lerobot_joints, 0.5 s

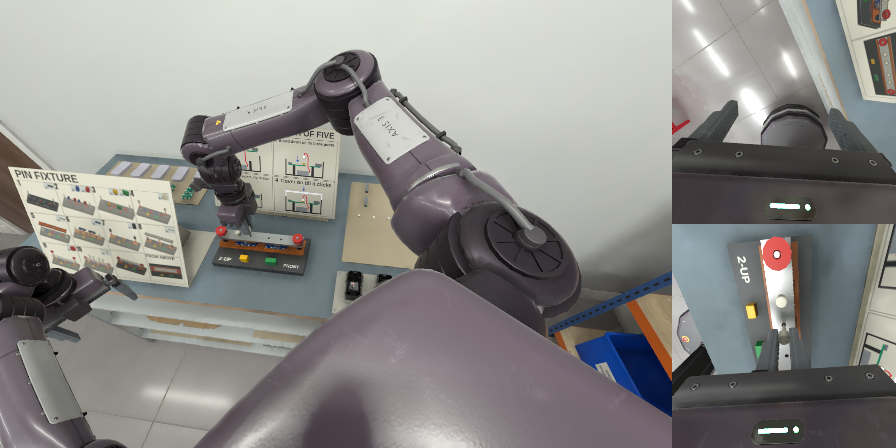R joints 97 32 -118 75 -68 12 100, 569 -227 115, 0 0 -100, 55 -83 0, 12. L joints 39 -8 2 63 -33 -104 36, 621 128 106, 0 0 -100, 0 -100 0, 110. Torso joints 776. Base. Head -49 52. Camera 107 -58 680, 40 -47 -79, -76 -65 0
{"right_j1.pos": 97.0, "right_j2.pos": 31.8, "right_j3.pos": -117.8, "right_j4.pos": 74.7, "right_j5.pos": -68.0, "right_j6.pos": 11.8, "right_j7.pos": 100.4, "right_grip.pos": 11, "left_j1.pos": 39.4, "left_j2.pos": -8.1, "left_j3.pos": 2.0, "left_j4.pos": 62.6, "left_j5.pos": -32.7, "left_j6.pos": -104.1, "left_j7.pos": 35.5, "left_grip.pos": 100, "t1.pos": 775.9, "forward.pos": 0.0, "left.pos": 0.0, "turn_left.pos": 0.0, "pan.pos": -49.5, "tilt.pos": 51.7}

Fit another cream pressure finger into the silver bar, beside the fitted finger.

{"right_j1.pos": 95.4, "right_j2.pos": 31.3, "right_j3.pos": -118.0, "right_j4.pos": 73.5, "right_j5.pos": -66.9, "right_j6.pos": 11.3, "right_j7.pos": 100.1, "right_grip.pos": 0, "left_j1.pos": 39.5, "left_j2.pos": -8.1, "left_j3.pos": 2.0, "left_j4.pos": 62.5, "left_j5.pos": -32.7, "left_j6.pos": -104.1, "left_j7.pos": 35.5, "left_grip.pos": 100, "t1.pos": 775.9, "forward.pos": 0.1, "left.pos": 0.0, "turn_left.pos": 0.0, "pan.pos": -49.5, "tilt.pos": 51.7}
